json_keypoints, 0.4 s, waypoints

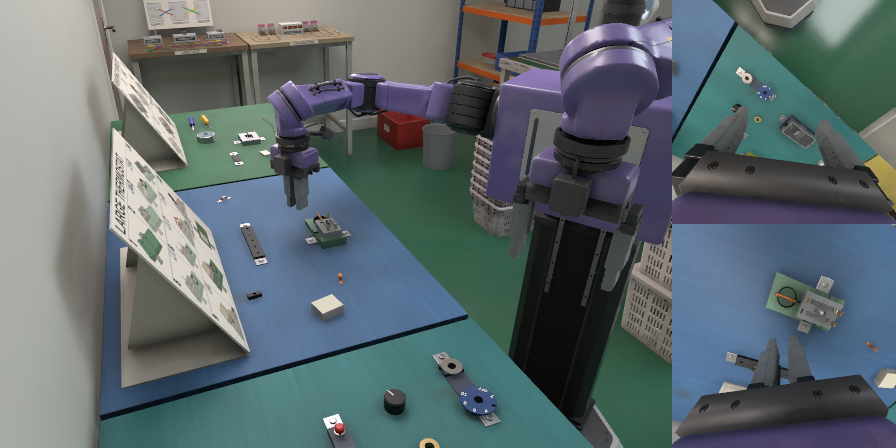R 380 -477 934, 0 1 -100, -2 100 1, 16. L 539 101 1099, 0 0 -100, 0 100 0, 94. Camera 1083 216 1426, -67 -56 -49, -63 77 -2
{"right": {"points": [380.5, -477.9, 1053.7, 380.5, -494.7, 933.5, 379.8, -458.7, 933.9]}, "left": {"points": [539.2, 101.1, 1218.7, 539.4, 158.1, 1098.7, 539.4, 44.1, 1098.7]}}

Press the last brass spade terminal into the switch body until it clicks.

{"right": {"points": [447.7, -535.8, 1026.4, 461.1, -547.4, 906.4, 433.4, -524.4, 906.4]}, "left": {"points": [539.3, 101.3, 1218.5, 539.3, 158.3, 1098.5, 539.5, 44.3, 1098.5]}}
